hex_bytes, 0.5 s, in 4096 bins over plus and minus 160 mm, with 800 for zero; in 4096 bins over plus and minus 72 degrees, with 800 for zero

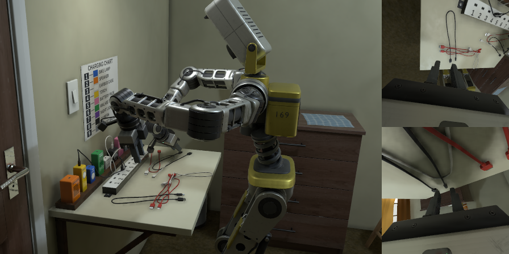R -50 635 1734, 47 67 58, -77 -1 64, 24. L -154 459 1176, 17 93 32, 19 -35 92, 27. Base. Camera 672, 1 29 96, 100 -3 0

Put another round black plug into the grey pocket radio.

7ED80C879800800800D43800800800800800800C1F800800800
